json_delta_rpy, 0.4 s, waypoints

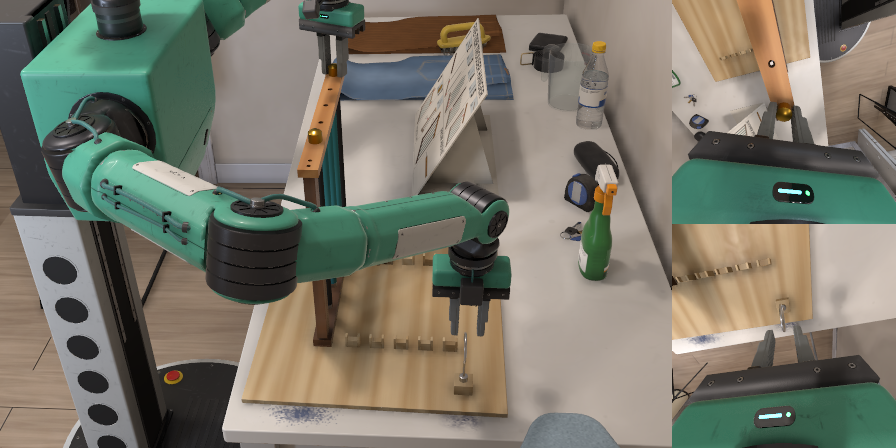R 621 -262 902, -1 0 -100, 100 1 -1, 28. L 374 172 1132, 0 -1 -100, -92 40 0, 22. Base. Camera 580 -1228 1757, -13 81 -57, 99 12 -5

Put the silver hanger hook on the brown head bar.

{"right": {"position": {"x": -1.0, "y": 9.0, "z": -35.3}, "rotation": {"roll": 0.0, "pitch": -0.4, "yaw": -0.1}}, "left": {"position": {"x": 0.6, "y": 0.1, "z": -2.7}, "rotation": {"roll": 0.1, "pitch": 0.1, "yaw": -0.1}, "grip": 0.00}, "base": {"forward": 0.1, "left": 0.0, "turn_left": 0.0}}
